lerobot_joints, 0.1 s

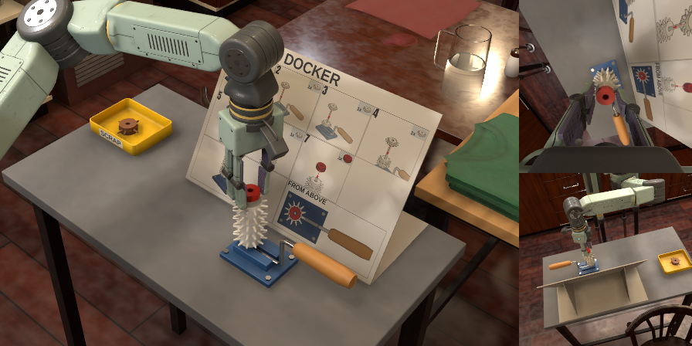R joints -8 114 79 96 65 98 25, 572 -342 971, 0 0 -100, 89 -46 0, 36. Torso joints 580. Camera -169 -798 1723, 66 39 -64, 52 -85 1
{"j1.pos": -8.2, "j2.pos": 114.1, "j3.pos": 78.5, "j4.pos": 96.1, "j5.pos": 64.5, "j6.pos": 98.1, "j7.pos": 25.2, "grip.pos": 30, "t1.pos": 580.1}

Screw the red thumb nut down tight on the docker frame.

{"j1.pos": -8.3, "j2.pos": 114.1, "j3.pos": 78.6, "j4.pos": 96.2, "j5.pos": 64.4, "j6.pos": 97.9, "j7.pos": -2.9, "grip.pos": 30, "t1.pos": 580.5}
